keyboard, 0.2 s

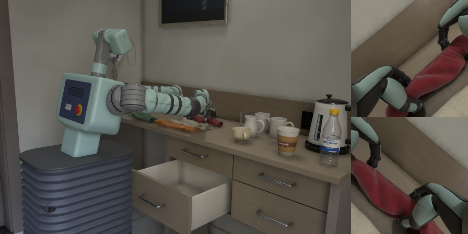R 203 404 1884, -1 98 20, 73 -12 68, 30, tips 13 17 104, 18 59 105, 3 60 105. L 111 404 1981, 20 98 -4, -73 12 -67, 35, tips 13 -13 104, 17 -62 106, 3 -60 105. Base. Camera 1259, 0 20 98, 100 -2 0

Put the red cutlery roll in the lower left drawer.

R> x7 thumb 0 3 0 index 0 -3 0 middle 0 -3 0 L> x9 thumb 0 -2 0 index 0 4 0 middle 0 3 0
